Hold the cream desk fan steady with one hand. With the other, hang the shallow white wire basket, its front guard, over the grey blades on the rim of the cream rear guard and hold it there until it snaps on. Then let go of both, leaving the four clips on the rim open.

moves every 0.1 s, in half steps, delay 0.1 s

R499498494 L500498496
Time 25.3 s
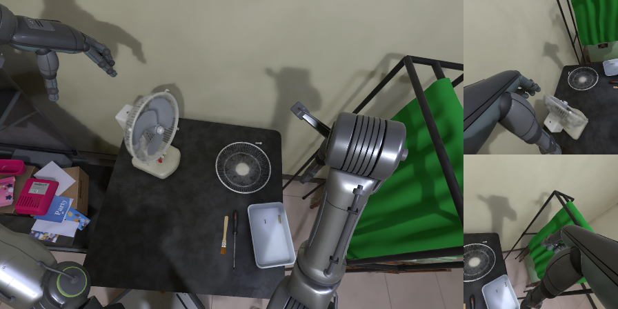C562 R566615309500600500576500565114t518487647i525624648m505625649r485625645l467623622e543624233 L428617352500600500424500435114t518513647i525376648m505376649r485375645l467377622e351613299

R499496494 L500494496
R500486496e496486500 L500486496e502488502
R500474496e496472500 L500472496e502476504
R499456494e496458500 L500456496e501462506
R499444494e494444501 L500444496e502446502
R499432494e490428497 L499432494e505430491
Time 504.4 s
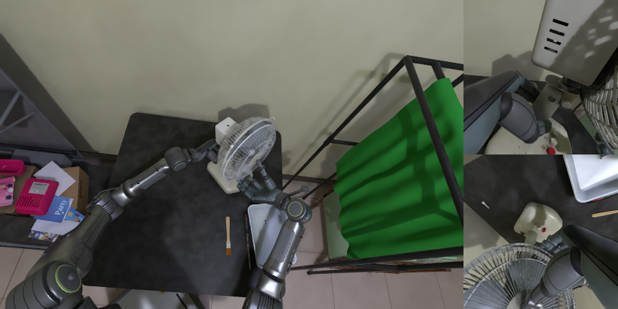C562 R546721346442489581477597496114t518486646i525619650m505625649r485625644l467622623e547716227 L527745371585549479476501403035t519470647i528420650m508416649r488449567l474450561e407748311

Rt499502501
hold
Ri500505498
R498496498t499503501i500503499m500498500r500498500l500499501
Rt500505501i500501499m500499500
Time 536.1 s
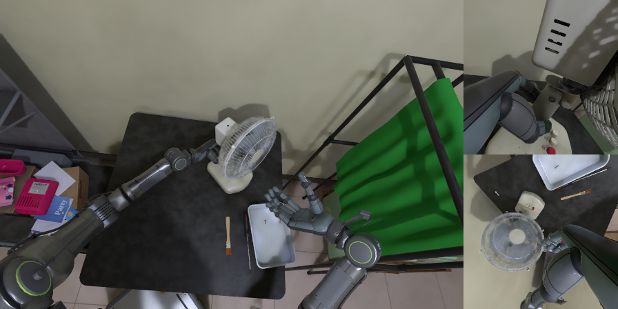C562 R561666312443482580471596500114t518487646i525625648m505625649r485625644l467623623e561694207 L527745371585549480476501403035t518470647i528420650m508416649r488449567l474450561e411723299

L466496500500496500500
L462496501500496500500
L460496501500496500500
L458496501500496500500
L460496501500496498500
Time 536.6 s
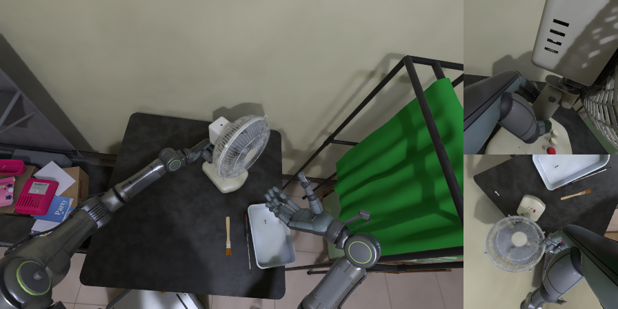C562 R561666312443482580471596500114t518487646i525625648m505625649r485625644l467623623e561694208 L520745372585549482479502402035t518470647i528420650m508416649r488449567l474450561e406723298

L462496501498496498500
L468496500
L474496499500498500500
L484496498500498500500
hold
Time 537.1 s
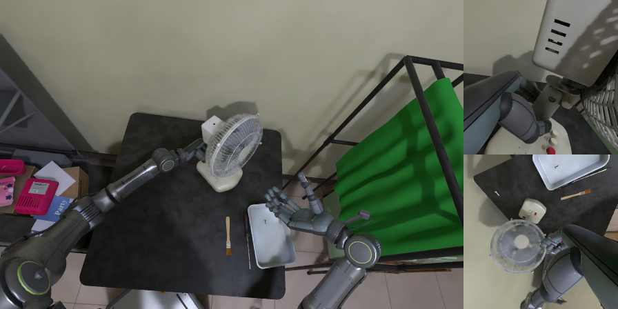C562 R561666312443482580471596500114t518487646i525625648m505625649r485625644l467623623e561694208 L514745373586549484481501402035t518470647i528420650m508416649r488449567l474450561e399722298

hold
L498496498
hold
hold
hold
hold
hold
hold
hold
hold
hold
hold
hold
hold
Lt505458483m499523492
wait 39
L496496498
L492496499
L484496498500498500500
L470496500500496500500
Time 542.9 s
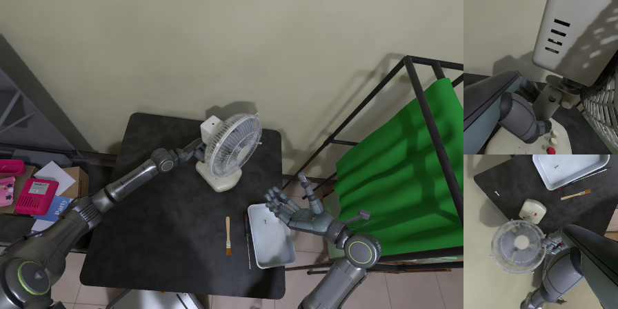C562 R561666312443482580471596500114t518487646i525625648m505625649r485625644l467623623e561694208 L513745373586549484481501402035t519470647i528420650m508416649r488449567l474450561e398722298

L458496499500494500500
L444496501500492500500
L436496502500490500500
L430496502500490500500
L428496501500490498500
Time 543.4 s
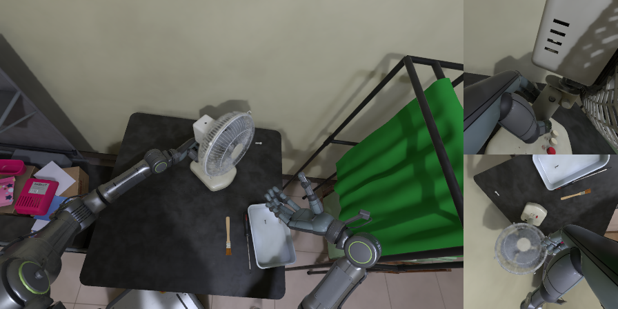C562 R561666312443482580471596500114t518487646i525625648m505625649r485625644l467623623e561694208 L505745374586549488486502401035t519470647i528420650m508416649r488449567l474450561e391721296

L426496501500490498500
L428496501498490498500
L428496503500488500500
L428496503500488500500
L428496503500490500500
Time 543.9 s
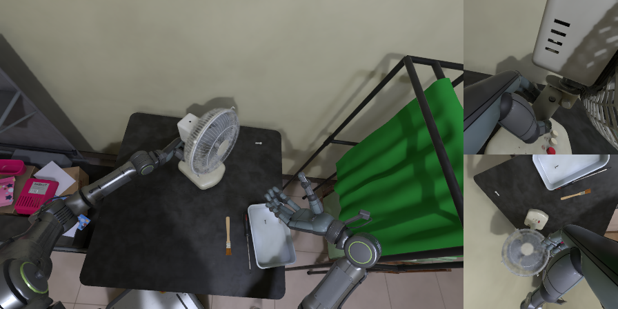C562 R561666312443482580471596500114t518487646i525625648m505625649r485625644l467623623e561694207 L491745375587549494493501400035t519470647i528420650m508416649r488449567l474450561e379719294

L426496501500490498500
L428496501500490498500
L428496501500490498500
L428496501500490500500
L428496503498488500500
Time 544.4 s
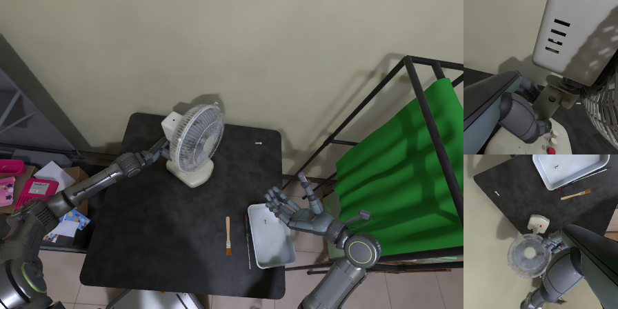C562 R561666312443482580471596500114t518487646i525625648m505625649r485625644l467623623e561694207 L477745376587549501500502400035t519470647i528420650m508416649r488449567l474450561e367714292

L428496503500488500500
L428496503500488498500
L428496501500490498500
L428496501500490498500
L428496501500490500500
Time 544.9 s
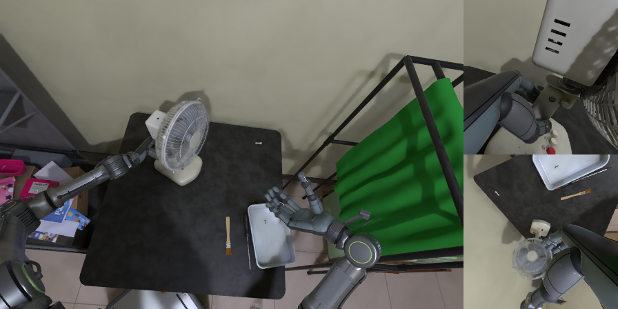C562 R561666312443482580471596500114t518487646i525625648m505625649r485625644l467623623e561694207 L463745377587549508508501400035t519470647i528420650m508416649r488449567l474450561e356708289

L428496503500490500500
L428496503500488500500
L428496503500488498500
L432496502500490498500
L437496500500492498500
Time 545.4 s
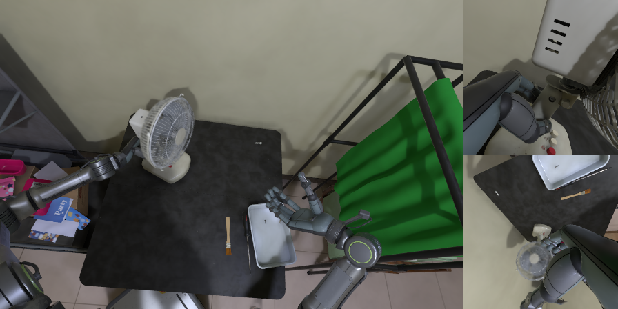C562 R561666312443482580471596500114t518487646i525625648m505625649r485625644l467623623e561694207 L449745378586549514515501401035t519470647i528420650m508416649r488449567l474450561e346701287

L448496500500492500500
L456496499
L466496498500494500500
L473496497
L484496498
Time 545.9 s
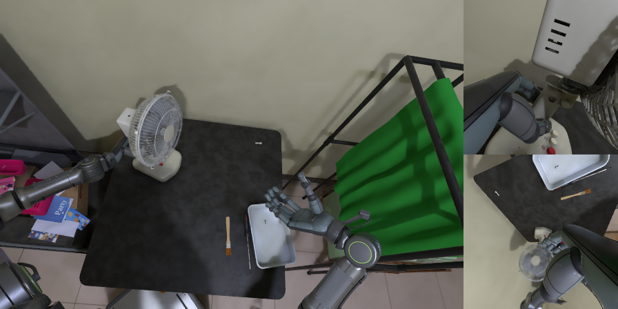C562 R561666312443482580471596500114t518487646i525625648m505625649r485625644l467623623e561694207 L439745379585549518520501402035t519470647i528420650m508416649r488449567l474450561e340696286

hold
hold
hold
hold
Lt506458483i497521493
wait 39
Lt504468489i498516495m499518494
Lt501489498i499505499m500506499
Lt500501500i500499500m500500501
Lm500499500
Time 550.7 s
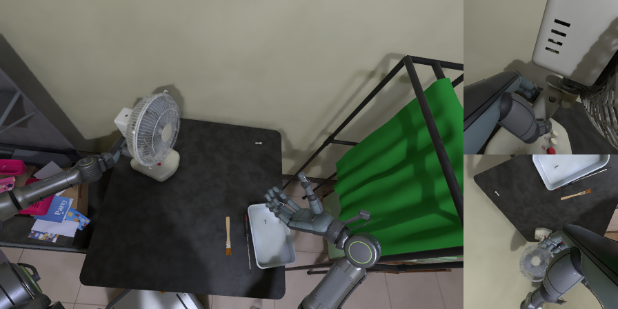C562 R561666312443482580471596500114t518487646i525625648m505625649r485625644l467623623e561694207 L437745379585549519521502402036t519471647i528420650m508416649r488449567l474450561e339695286

Li500499500
L498498496t500500499m500499499
Lt500502500i500497500m500497500
Lt500506500i500492500m500493500r500502503l500502502
Lt500509501i500488499m500491500r500503504l500501504
Lt500510500i500489499m500490499r501504505l501503505
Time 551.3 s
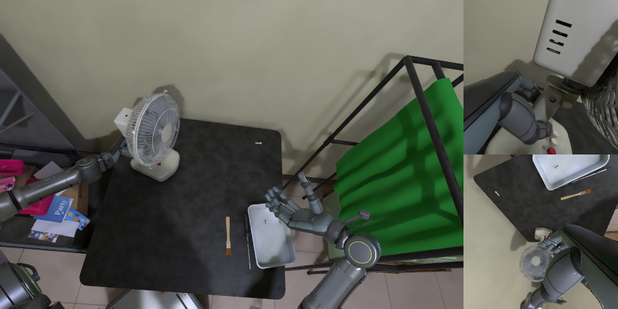C562 R561666312443482580471596500114t518487646i525625648m505625649r485625644l467623623e561694207 L437745379585549519521501402045t518475647i528415650m508411649r488449567l474451561e339695286

Lt500509501i500490500m500490500r500501507l501501506
Lt500509500i500491500m500490500
Lt500510500i500490500m500489500r500499504l500500504
Lt500511500i500489500m500489500r500500503
Lt500512500i500489500m500489500l501500502
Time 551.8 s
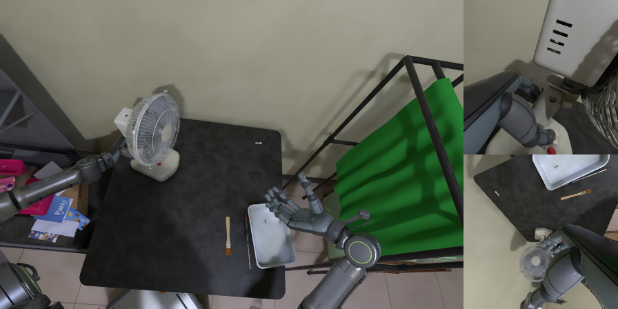C562 R561666312443482580471596500114t518487646i525625648m505625649r485625644l467623623e561694207 L437745379585549519521501402076t518490648i528398649m508395649r488452576l474453569e339695286

Lt500512500i500489500m500489500r500500502
Lt500511500i500490500m500489500
Lt500510500m500491500
Lt500508499i500495500
Li500495499
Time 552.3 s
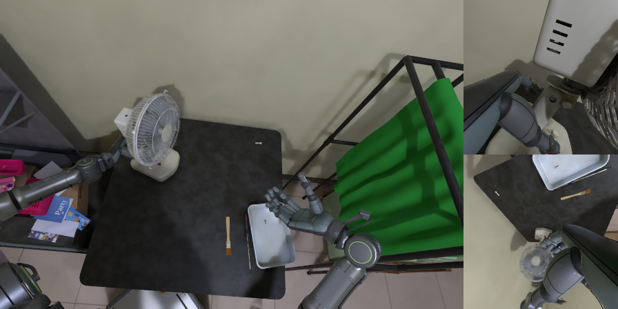C562 R561666312443482580471596500114t518487646i525625648m505625649r485625644l467623623e562694207 L437745379585549519521501402111t518508648i528381649m508378649r488452579l475453571e339695286

hold
hold
hold
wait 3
L496496497
L485492494500496500500
